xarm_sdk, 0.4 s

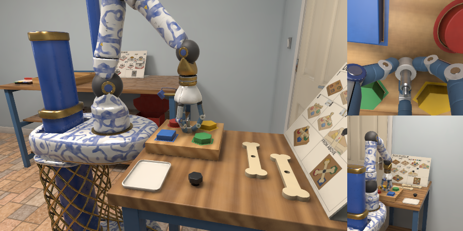R 370 -20 57, 0 0 -100, 40 92 0, 22, tips 0 -18 146, 17 9 146, -17 9 146. Base. Camera 524 -727 336, -26 91 -31, 96 27 -2
arm.set_servo_cartesian([370.0, -19.5, 56.7, -179.9, 0.1, 156.6])
arm.set_gripper_position(130)
arm.move_thumb(0.0, -17.7, 146.3)
arm.move_index(17.1, 9.5, 145.7)
arm.move_middle(-16.8, 9.4, 146.2)
base.move(0.0, 0.0, 0.0)

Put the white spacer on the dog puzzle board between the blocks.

arm.set_servo_cartesian([370.1, -19.5, 56.3, -179.9, 0.1, 156.6])
arm.set_gripper_position(192)
arm.move_thumb(0.0, -25.7, 146.5)
arm.move_index(23.3, 13.2, 146.0)
arm.move_middle(-23.1, 12.9, 146.5)
base.move(0.0, -0.1, 0.0)
